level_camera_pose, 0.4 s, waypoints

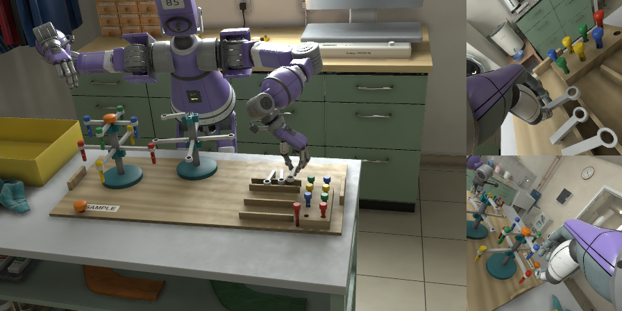R -604 630 1736, 18 93 -33, 46 -37 -80, 22, tips 15 29 124, 24 66 126, 6 65 126, -10 40 66. L 119 865 1476, 0 100 0, -95 0 32, 6, tips 15 -36 124, 24 -57 125, 6 -57 125, -10 -40 59. Base. Camera 934, -4 48 88, 100 9 0
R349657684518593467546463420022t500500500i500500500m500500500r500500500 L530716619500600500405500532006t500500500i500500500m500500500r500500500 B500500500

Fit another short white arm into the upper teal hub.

Rr500500499 L525708621499600500416499555000t502481493i498510496m499509495r500499498
